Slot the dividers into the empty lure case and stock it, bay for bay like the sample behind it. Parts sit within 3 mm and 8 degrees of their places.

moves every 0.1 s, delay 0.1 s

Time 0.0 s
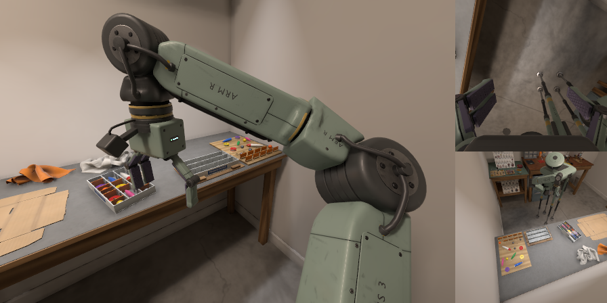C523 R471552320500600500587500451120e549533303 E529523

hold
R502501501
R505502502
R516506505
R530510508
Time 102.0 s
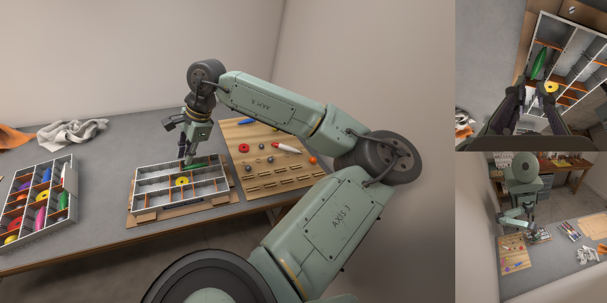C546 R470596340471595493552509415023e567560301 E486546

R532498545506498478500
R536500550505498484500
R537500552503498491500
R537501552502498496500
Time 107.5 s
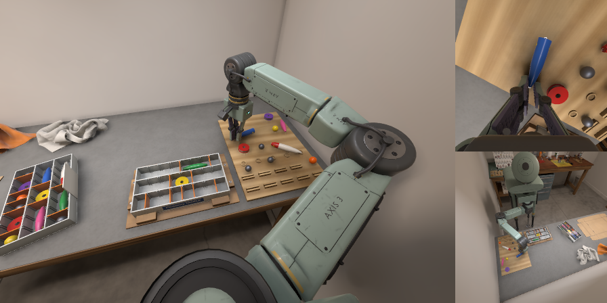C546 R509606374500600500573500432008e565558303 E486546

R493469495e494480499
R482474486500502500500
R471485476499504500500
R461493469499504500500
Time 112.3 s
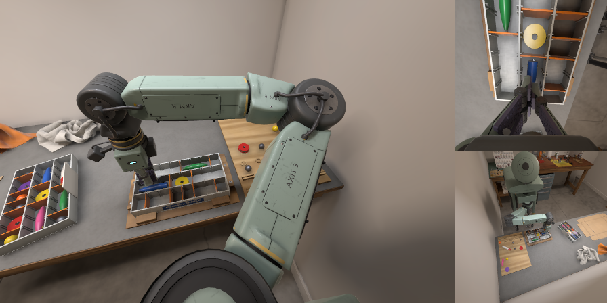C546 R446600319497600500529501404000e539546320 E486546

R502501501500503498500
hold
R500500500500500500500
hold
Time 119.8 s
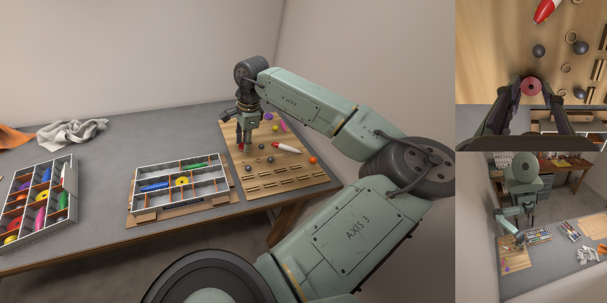C546 R516604362500600500525500403039e572556292 E486546

R493472489
R484480475
R476492462
R470498454499500500500
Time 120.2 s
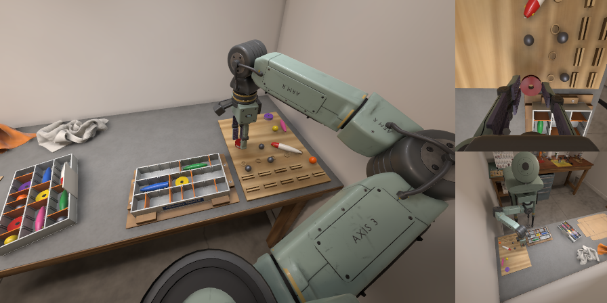C546 R510595354500600501525501403039e571551290 E486546

R468500450
R467501448
R467501447
R470500453
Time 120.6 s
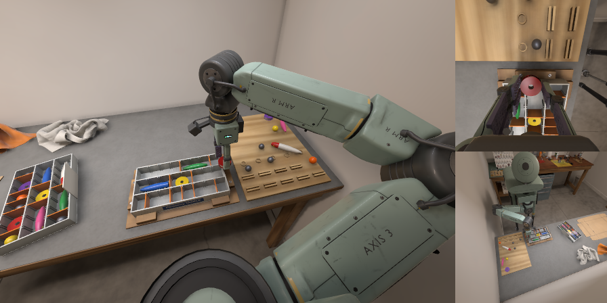C546 R497595332501600501525501403039e573547285 E486546

R474501459
R482503473
R490506486
R496507495
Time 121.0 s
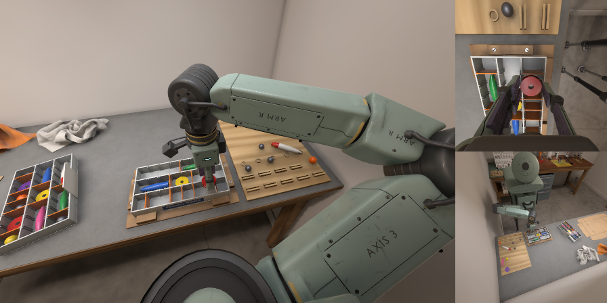C546 R487596318501600500525500403039e571543285 E486546

R499507498
R500505500
hold
hold
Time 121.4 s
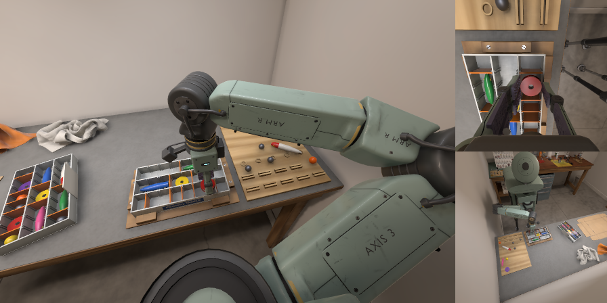C546 R487598317500600500525500403039e571544285 E486546

hold
R500503500
R500505500
R500505500e500498498
R500504500e500498498
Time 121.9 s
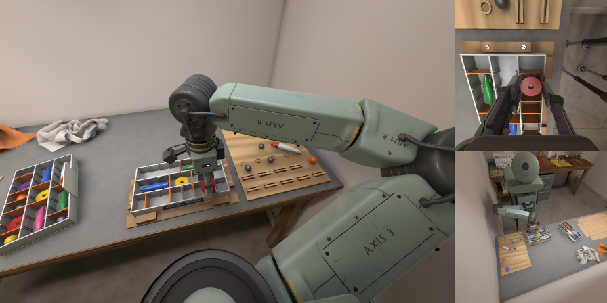C546 R487600317500600500525500403039e571545285 E486546

R498503499
R495501499
R494500499
R495500499
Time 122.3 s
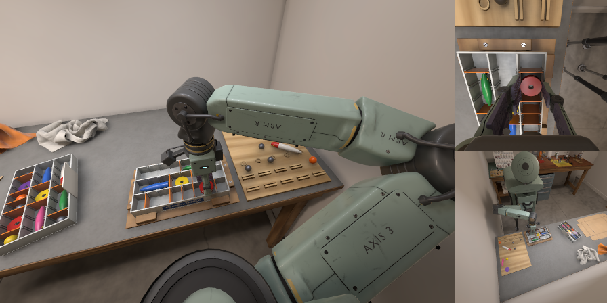C546 R486600316500600500525500403039e571544286 E486546

R497500499
hold
hold
hold
R500500500500500500510
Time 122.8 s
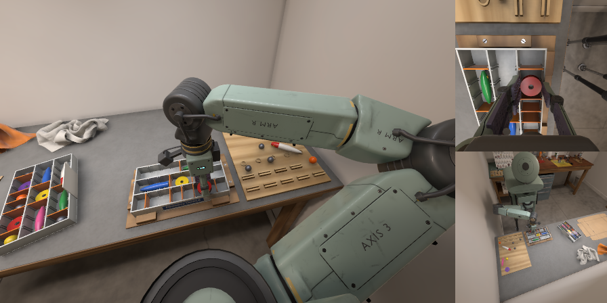C546 R484600316500600500525500403039e570543287 E486546

hold
hold
hold
hold
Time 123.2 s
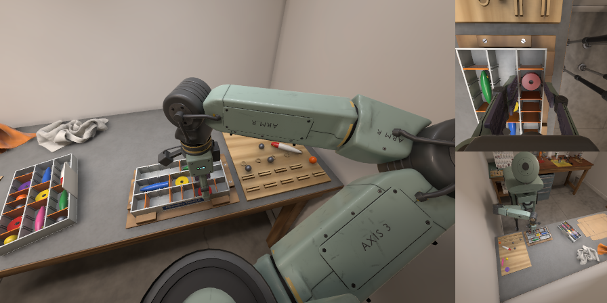C546 R484600316500600500525500403049e570543287 E486546

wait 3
R502494502500500500505
R504488506
R511488516
R518491528
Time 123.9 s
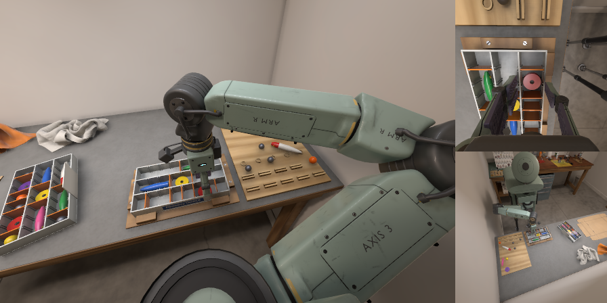C546 R485598317500600500525500403053e570543286 E486546

R526495540
R531499548
R532500550
R532500550
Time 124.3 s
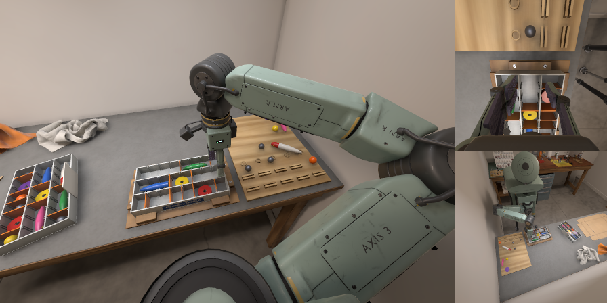C546 R496595333499600499525499403054e572547286 E486546

R533500551
R534501551
R532501550
R533500551
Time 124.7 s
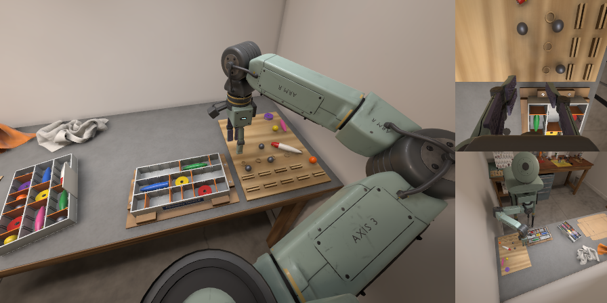C546 R510595355499600499525499403054e571551291 E486546

R533500552
R532500550
R532500550
R533500552
